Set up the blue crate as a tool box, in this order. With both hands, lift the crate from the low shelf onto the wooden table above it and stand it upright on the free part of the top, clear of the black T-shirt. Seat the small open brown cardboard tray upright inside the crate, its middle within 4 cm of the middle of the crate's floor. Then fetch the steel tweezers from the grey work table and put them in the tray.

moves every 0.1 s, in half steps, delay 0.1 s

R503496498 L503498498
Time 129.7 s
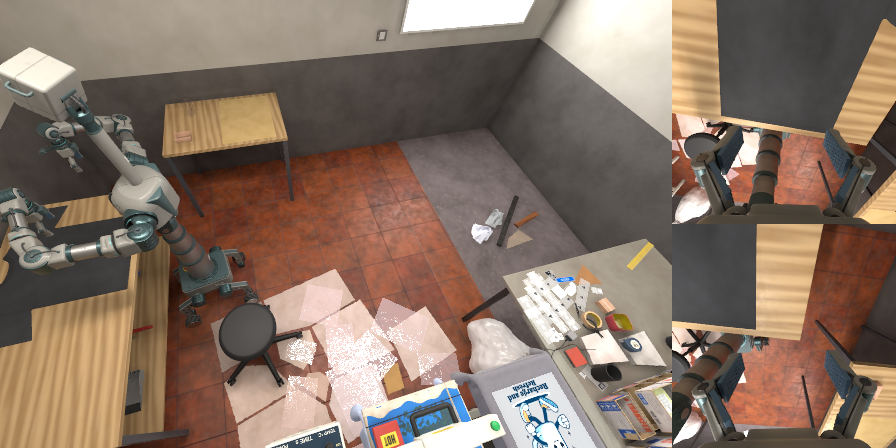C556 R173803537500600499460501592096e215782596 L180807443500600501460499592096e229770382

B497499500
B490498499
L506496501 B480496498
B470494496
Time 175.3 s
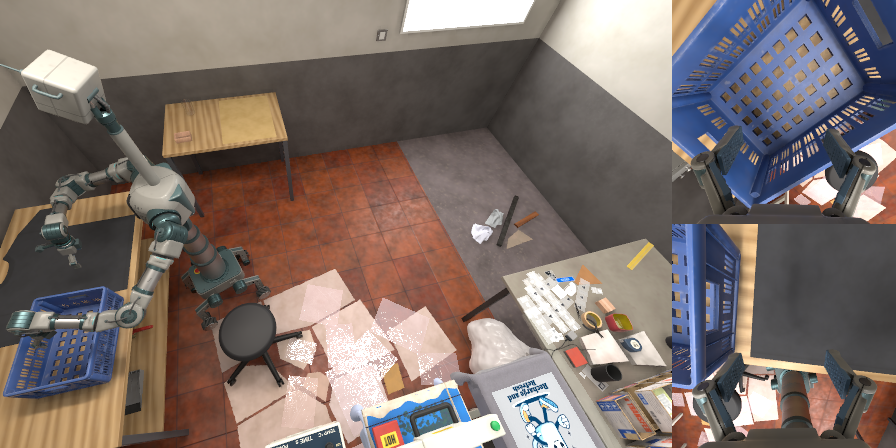C556 R206834418484598493458500591096e189793495 L225832330482598502552507585096e308806343

R513506569505492489500 L474498568497536492500e459486511
R512506567505492489500 L472496570497536492500e462476509
R511506570504492492500 L472496570497534492500e461472510
R512506571504492492500 L474496571495534493500e456474513
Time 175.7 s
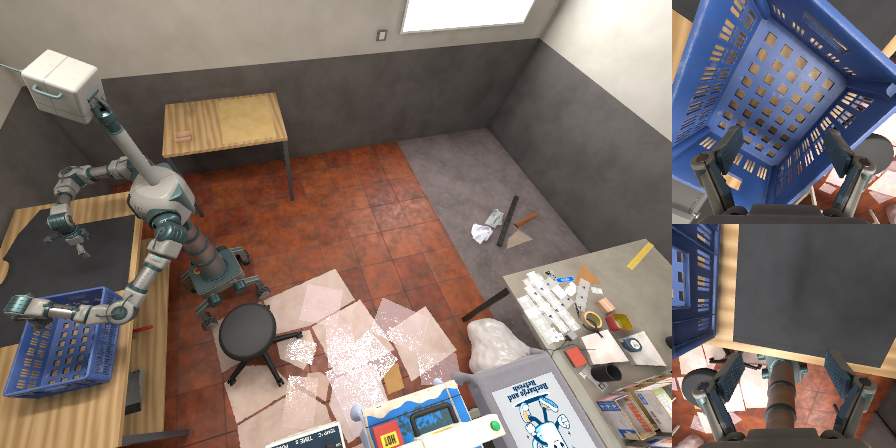C556 R209835432490599495453500588096e186793507 L219833344490599504573505568096e301803345

R512504571504492492500 L474496571495536493500e455480519
R512504571505492489500 L472498572495536493500e451478521
R511506570505492489500 L474498571497534492500e450472522
R513506569504492492500 L476498567497532492500
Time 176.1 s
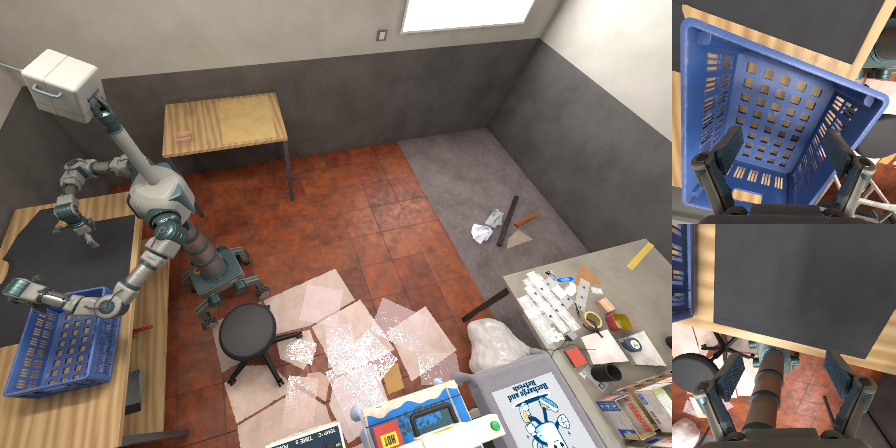C556 R211837447497600497448501585096e186793521 L213833359496600502589503546096e293798348

R511504558504494495500 L479496558495526493500
R509502542504496495500 L484498545497520495500e466482521
R507500524502496496500 L491498526499512498500e482480510
R504498509 L498496508e491486504
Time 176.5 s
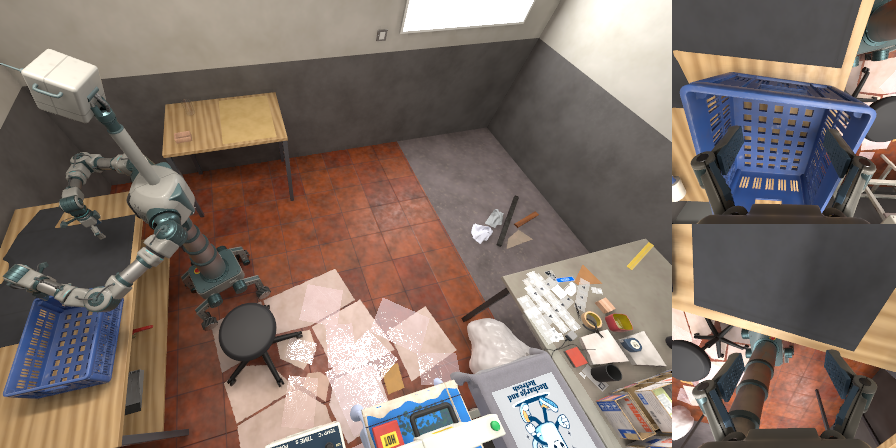C556 R213838458501600498444502583096e187794533 L208833371501600499596499530096e284794353

Le497498502
hold
hold
hold
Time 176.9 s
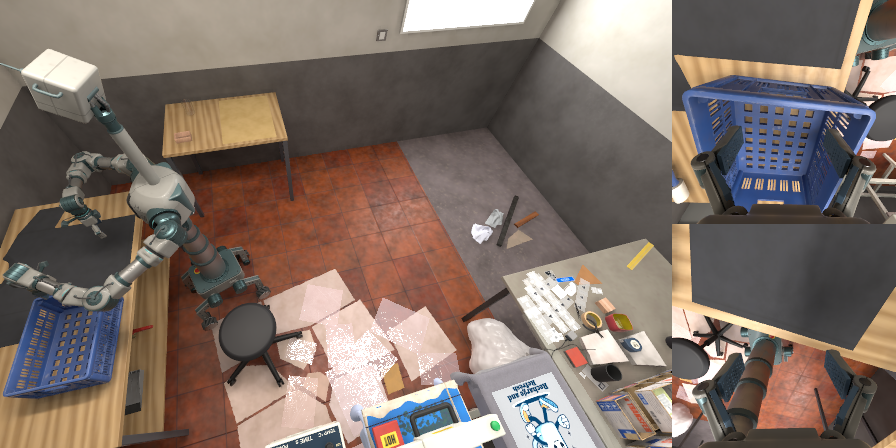C556 R213838458501600499443502582096e188794534 L208833371501600499596499529096e283793353

hold
R505496497 L504498499
hold
hold
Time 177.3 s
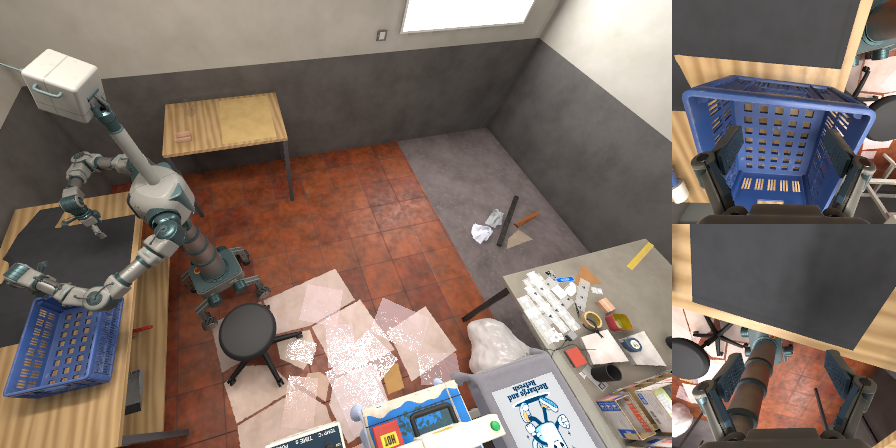C556 R213838458501600499443502582096e188794534 L208833371501600499596499529096e284793353

L504496499
hold
hold
B500498497
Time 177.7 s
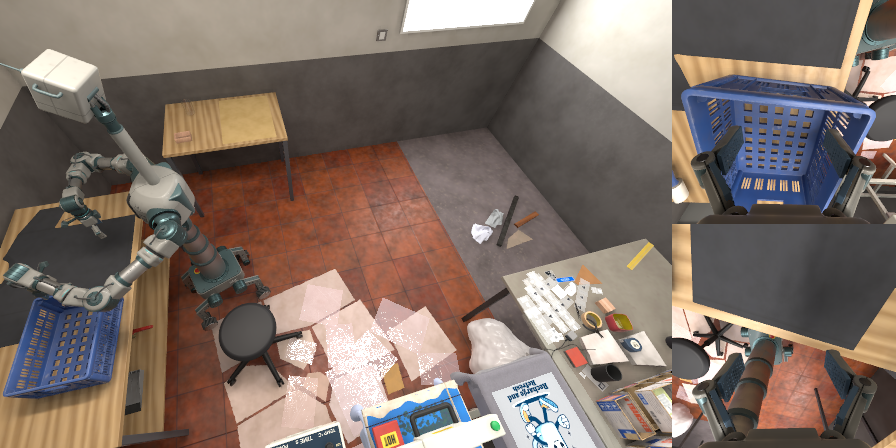C556 R213838458501600499443502582096e188794534 L208833371501600500596499529096e284793353

L503498501 B499494490
B498489483
B498485477
B498481470
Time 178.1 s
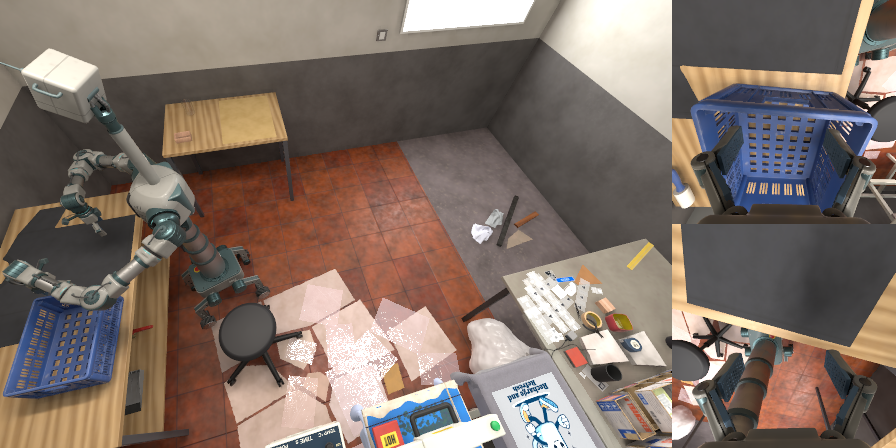C556 R212838463501600499446501584096e188794539 L204833376500600500597500526096e280793356

B496476463
B495472457
B495469451
B494467445
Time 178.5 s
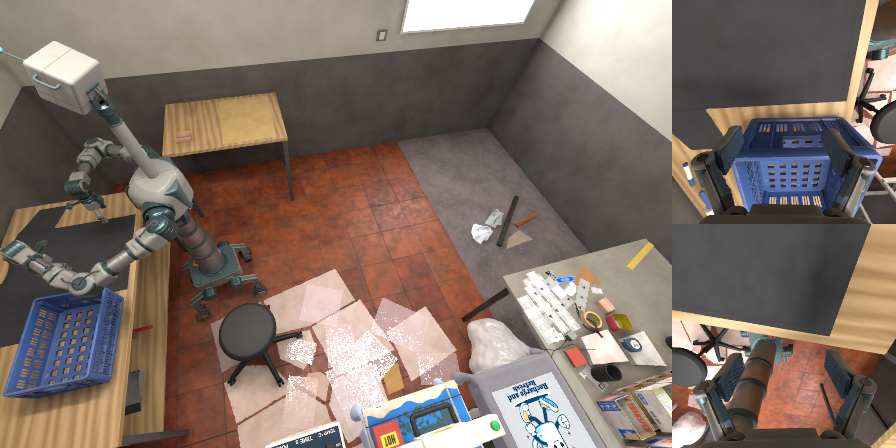C556 R207838485501600499457502590096e193794562 L188833400501600500599499514096e263793369

B493463440
B493460435
B492457431
B491454427
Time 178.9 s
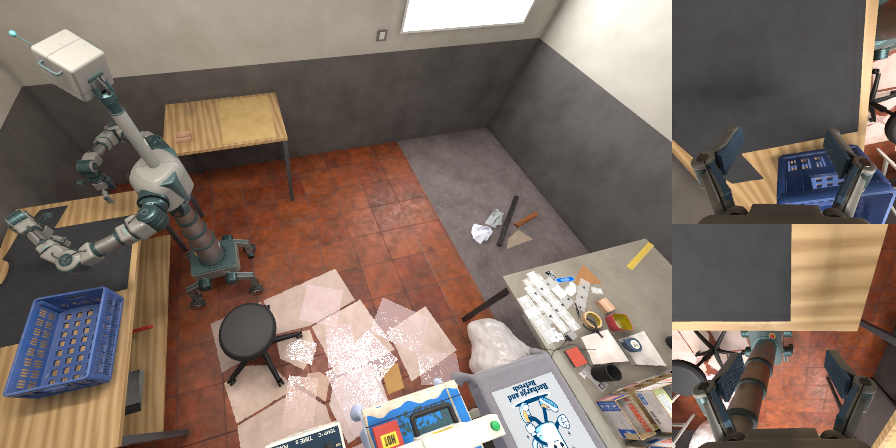C556 R205838519501600499474501597096e204794595 L171833439501600500600499495096e239793394

B491452424
B490450420
B490449418
B489448416
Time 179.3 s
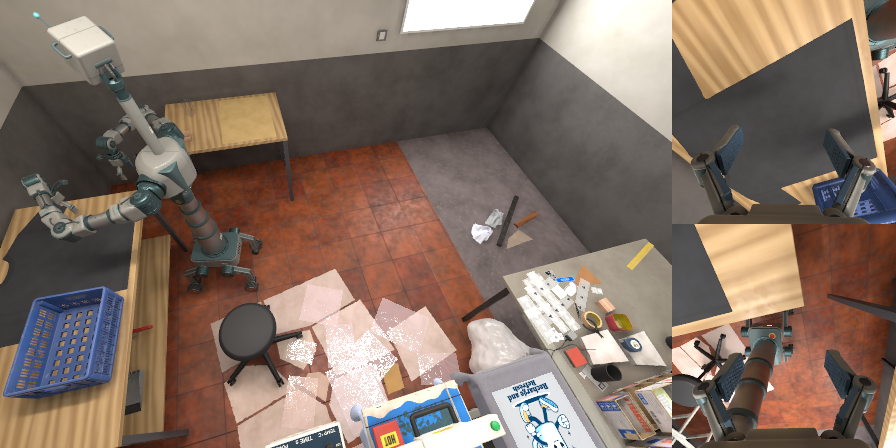C556 R211838562501600498497502600096e227794635 L160833492501600499596499472096e216793431

B489448416
B489447415
B489447415
B489448416
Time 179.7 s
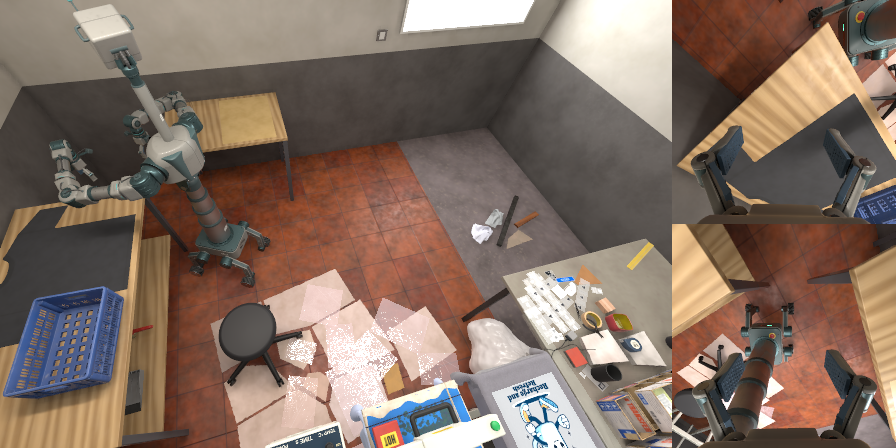C556 R230838606500600498523502597096e263794672 L162833551501600499586499449096e201793477

B490449417
B490449418
B490450420
B491453424
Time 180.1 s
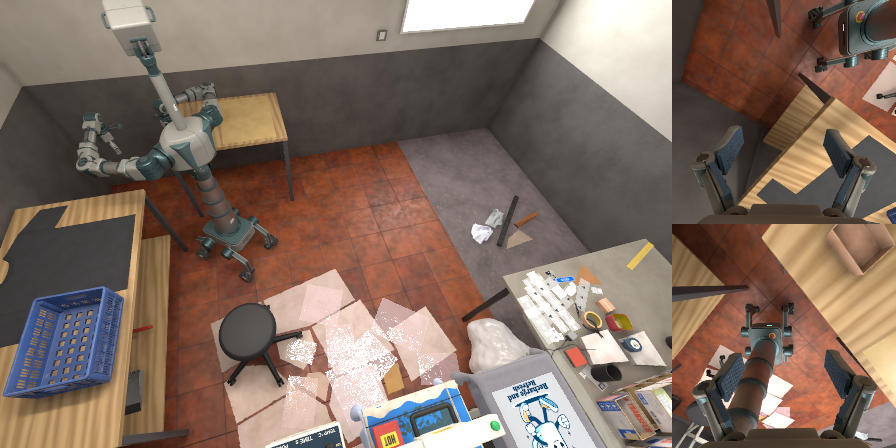C556 R258838643500600498546502589096e307794698 L178833606500600499571499429096e198793525

B491455427
B492457431
B492460436
B493463440
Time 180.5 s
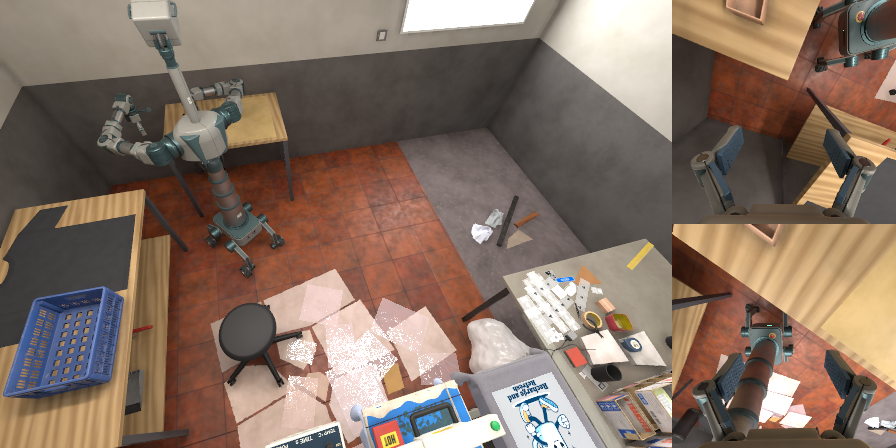C556 R289838668499600498564502577096e350794712 L204833650500600499554499416096e205793567

B494466446
B495469452
B496473457
B496477463
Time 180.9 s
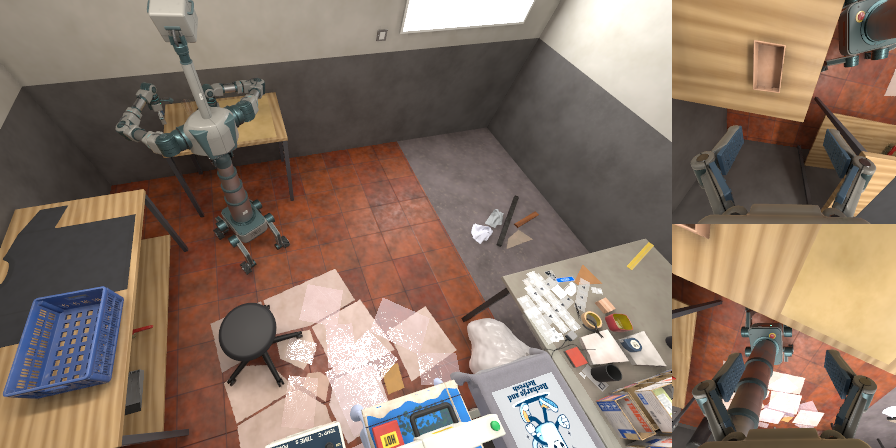C556 R315838682499600498575502566096e383794716 L228833677499600499540499408096e217793596

B497482470
B498486477
B499490483
B499494491
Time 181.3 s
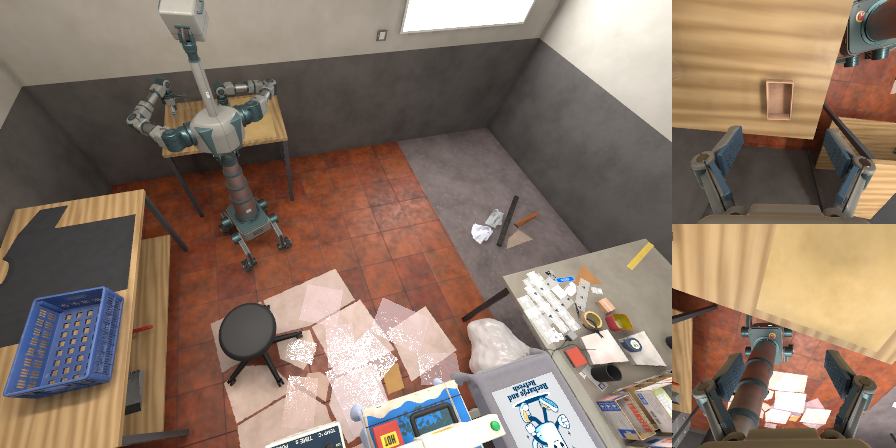C556 R329838688499600498581502559096e402794716 L242833690499600499532499405096e225793612

hold
hold
hold
hold
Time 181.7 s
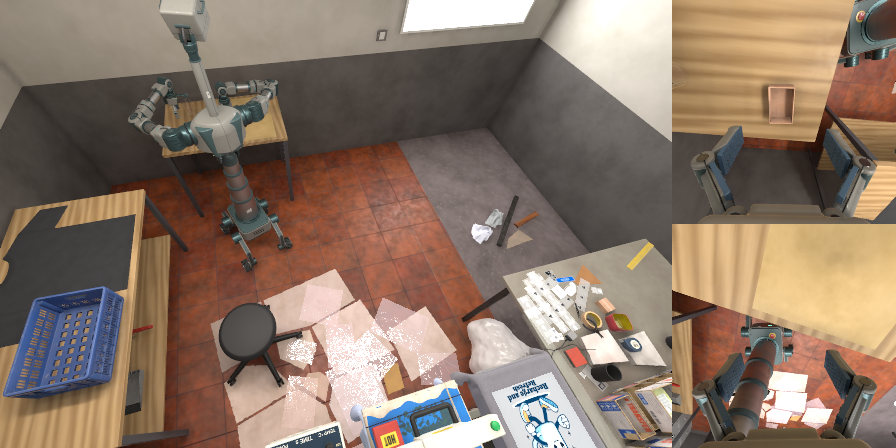C556 R331838688499600499581502558096e405794716 L243833691500600499531499405096e227793615

hold
hold
L495516496
L483540492
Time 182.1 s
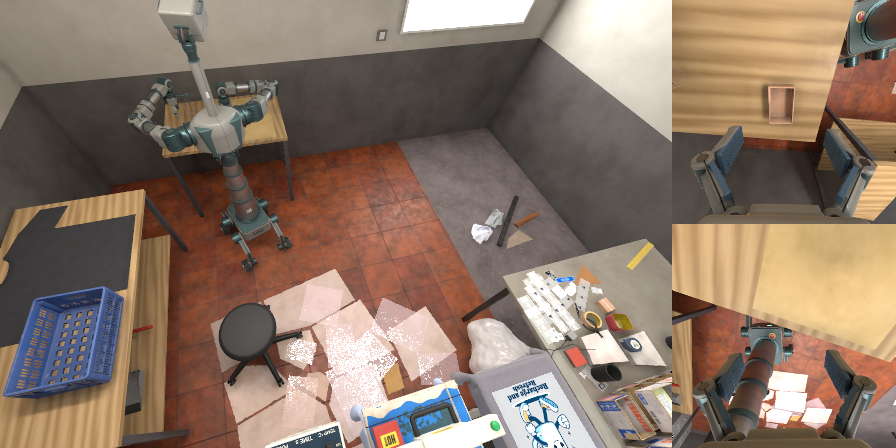C556 R331838688499600499581502558096e406794715 L243833691500600499531500405096e227793615

L472564490
L467580491
L469592490
L474594491
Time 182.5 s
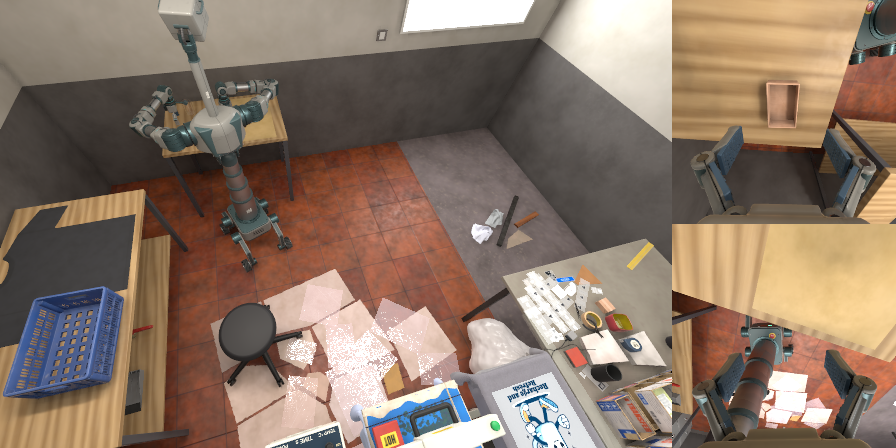C556 R331838688499600499581502558096e406794715 L237849690500600499531499405096e227799613

L481592494503500501500
L488584493
L495564493
L499542496
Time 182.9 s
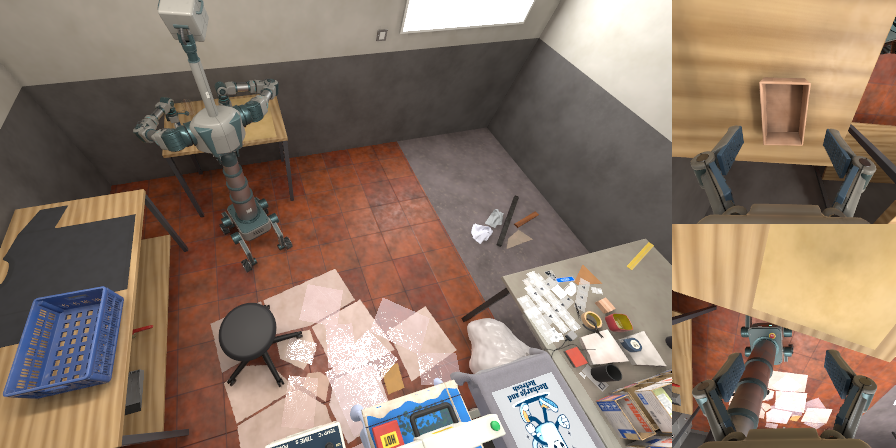C556 R331838688499600499581502558096e406794715 L234869689500600499531499405096e228808610

L501520497
hold
hold
L499510496500498500500
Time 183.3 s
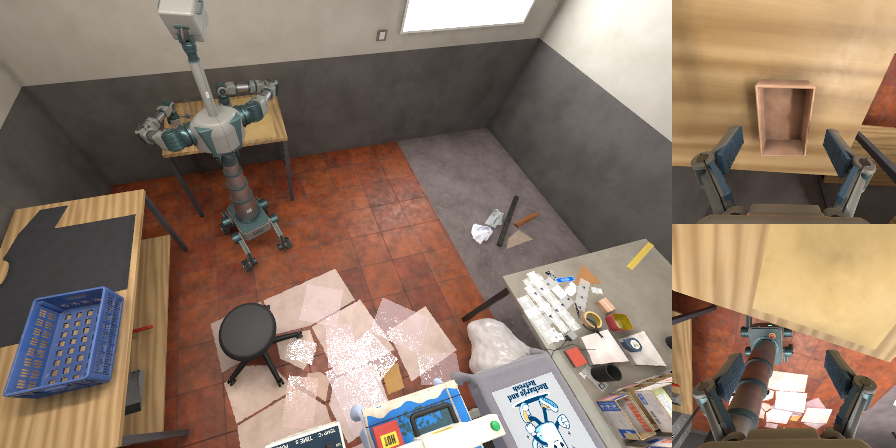C556 R331838688499600499581502558096e406794715 L234873689500600500531500405096e230811610

L498524494
L499534496
L501534497502500499500e509510506
L501530497
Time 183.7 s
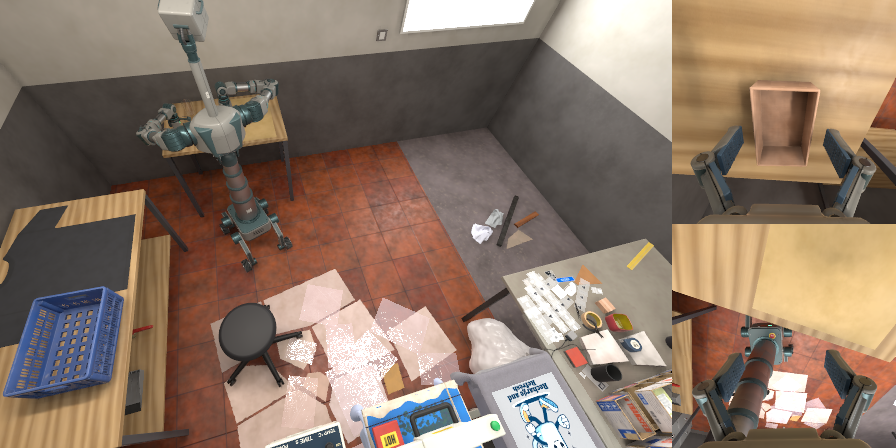C556 R331838688499600499581502558096e406794715 L233879689500600500532500405096e231813610

L501520497
L501510497
L501502497
hold
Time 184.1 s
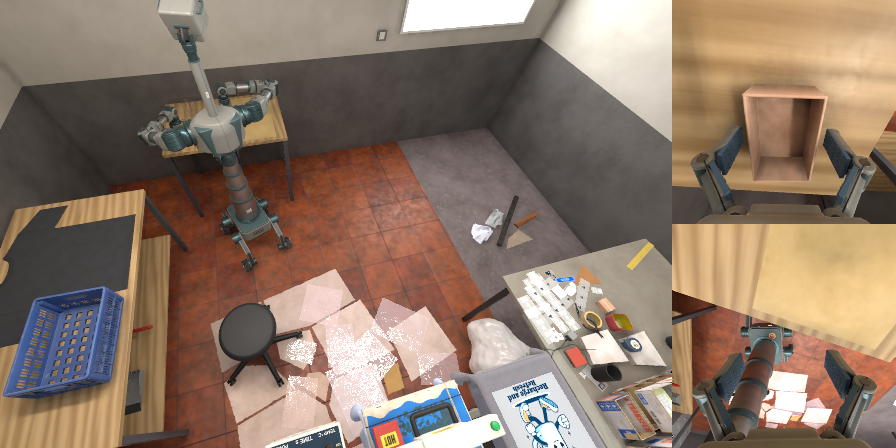C556 R331838688499600499581502558096e406794715 L233883689500600500532500405096e231815610

L501496497500500500466
hold
hold
hold
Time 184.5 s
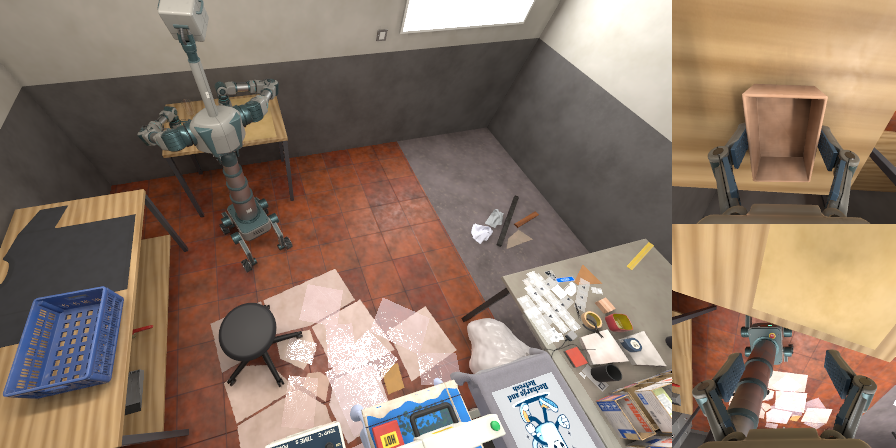C556 R331838688499600499581502558096e406794715 L233883689500600500532500405071e232815610

hold
hold
hold
L501500497500500500495
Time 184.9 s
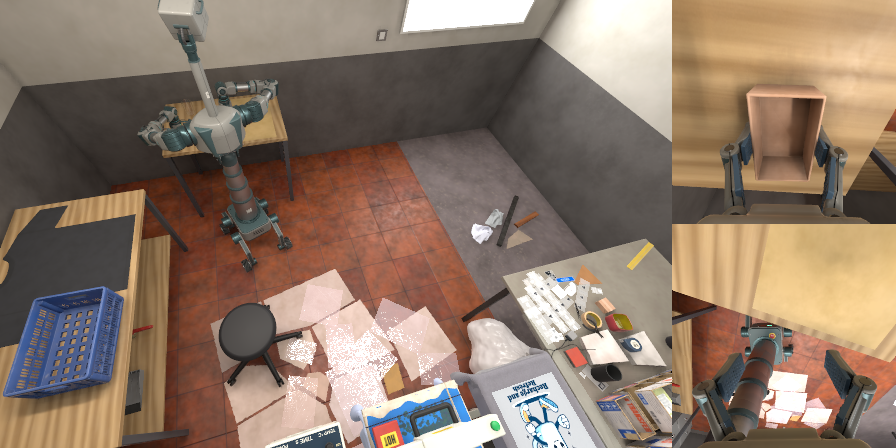C556 R331838688499600499581502558096e406794715 L233883689500600500532500405065e231815610

hold
hold
hold
hold
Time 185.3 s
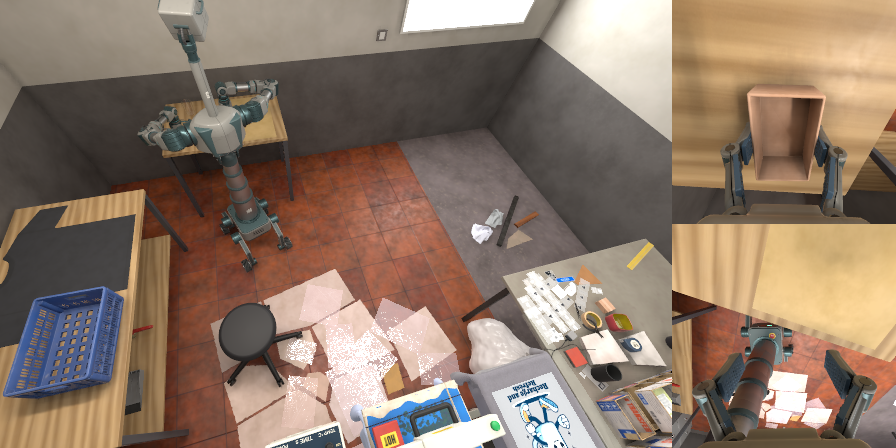C556 R331838688499600499581502558096e406794715 L233883689500600500532500405065e232814611

L501478497
L499452496
L499422498500498500500
L499406498
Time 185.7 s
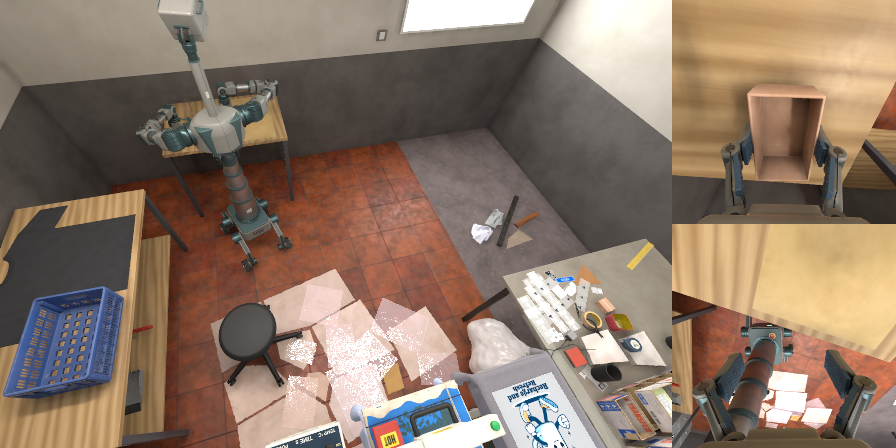C556 R331838688499600499581502558096e406794715 L233877689500600500532500405064e230813610

L499396498500496500500
L501394497500494500500
L499394488500494500500e483452500
L498398472497494499500
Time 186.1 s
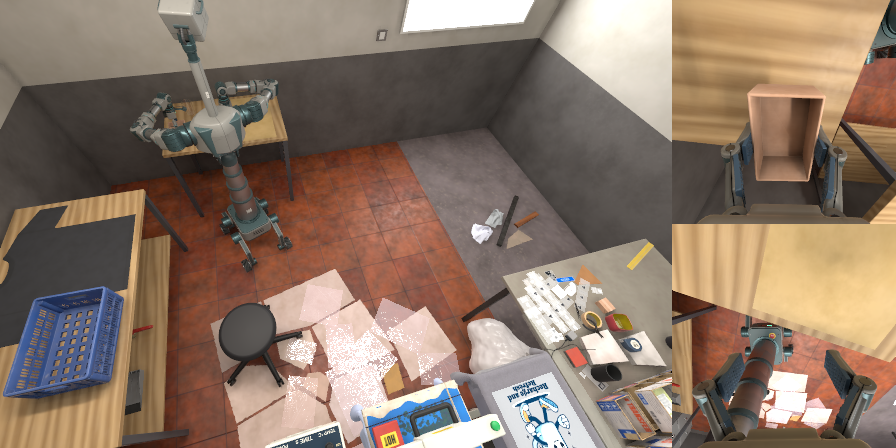C556 R331838688499600499581502558096e406794715 L233855689500600501535501406064e226805609

L497414446499492498500
L494432424499492498500
L493456408499492498500
L493472398499492498500
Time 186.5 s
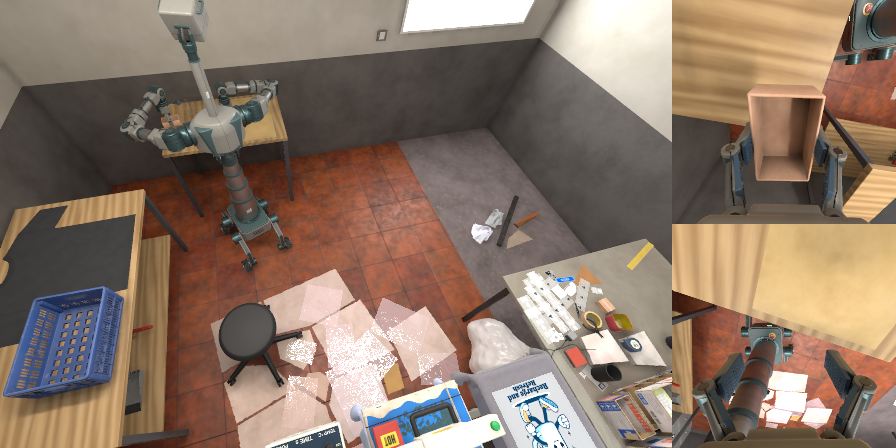C556 R331838688499600498581502558096e406794715 L233839676499600501540501408064e220798601

L493484394499492498500
L493486394497494499500
L493486394496494498500
L494486395498492497500e486482405
